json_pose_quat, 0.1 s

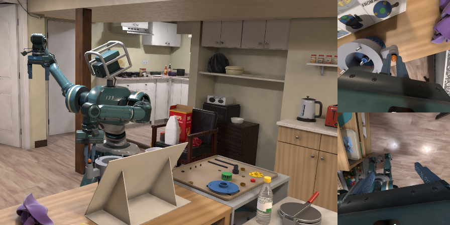R 297 -292 467, 0 0 -100, 0 -100 0, 110. L 608 285 185, 1 -1 -100, 61 -79 1, 15. Base. Camera 1741 1121 652, -90 -39 -18, -40 91 5
{"right": {"position": [0.297, -0.292, 0.467], "rotation": [0.000, -1.000, 0.000, 0.000], "gripper": 0.110}, "left": {"position": [0.608, 0.285, 0.185], "rotation": [0.004, 0.946, 0.324, 0.003], "gripper": 0.015}, "base": [0.000, 0.000, 0.000]}

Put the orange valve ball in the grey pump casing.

{"left": {"position": [0.608, 0.285, 0.179], "gripper": 0.011}}
